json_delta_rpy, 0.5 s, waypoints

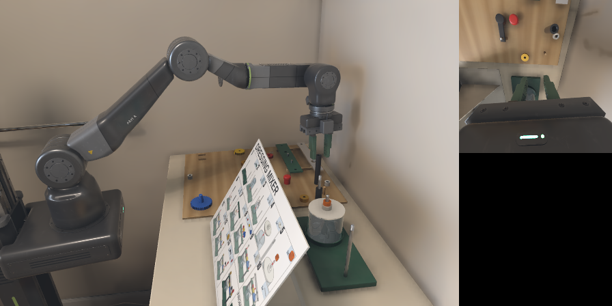R 779 -81 173, 0 -8 -100, 100 0 0, 33. Base. Camera 332 -893 632, 19 88 -44, 97 -23 -5

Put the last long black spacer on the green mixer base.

{"arm": {"position": {"x": 45.3, "y": 93.3, "z": -30.1}, "rotation": {"roll": -3.3, "pitch": -0.1, "yaw": 4.8}, "grip": 0.31}, "base": {"forward": -0.2, "left": 0.0, "turn_left": 0.0}}
